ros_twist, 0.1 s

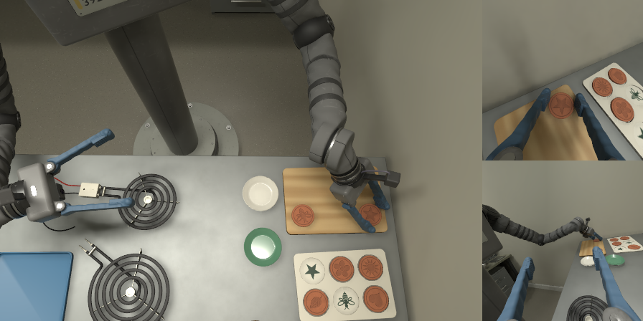R 406 -135 228, 7 100 -7, 99 -8 -13, 124. L 690 340 34, 62 32 -72, 46 -89 0, 52. Camera 683 -4 826, -30 14 -94, 43 90 0

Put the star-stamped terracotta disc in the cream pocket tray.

right_twist: {linear: {x: 0.000, y: 0.000, z: 0.000}, angular: {x: 0.00, y: 0.00, z: 0.00}}
right_gripper: {position: 0.124}
left_twist: {linear: {x: 0.013, y: -0.039, z: 0.080}, angular: {x: 0.00, y: -0.02, z: -0.08}}
left_gripper: {position: 0.048}
